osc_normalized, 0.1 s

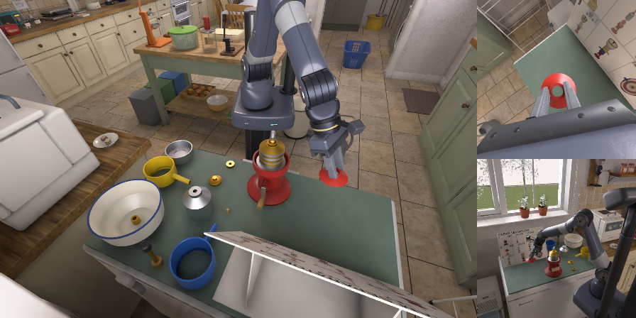R 557 247 202, 25 35 -90, 82 -57 0, 29. Base. Camera 991 58 645, -71 -12 -69, -12 99 -5

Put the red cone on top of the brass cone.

[-0.032, -0.080, 0.112, 0.000, 0.000, 0.000, 1.00, 0.000, 0.000, 0.000]
